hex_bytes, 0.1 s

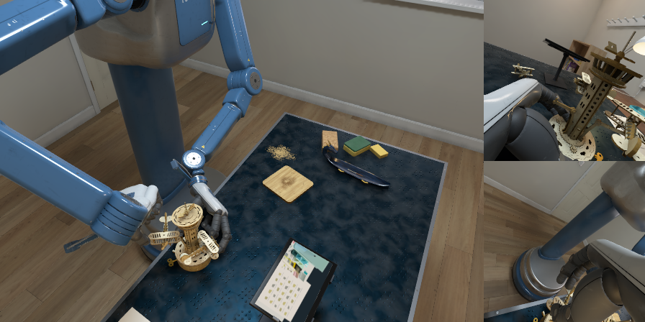R -268 749 553, 12 98 14, -33 -9 94, 38, tips 21 37 176, 34 96 178, 9 96 177, -15 57 94, -31 55 85. L -146 892 606, -32 49 -81, -91 9 41, 86, tips 22 -4 177, 34 -96 178, 9 -127 178, -14 -61 80, -31 -59 73. Camera 932, -1 67 74, 100 1 0

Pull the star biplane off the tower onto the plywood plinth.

7E57F184A81383B802B828008008008008008008008008008008008008008008008008008008008008007A5800800800800800800800800800800800800800800800
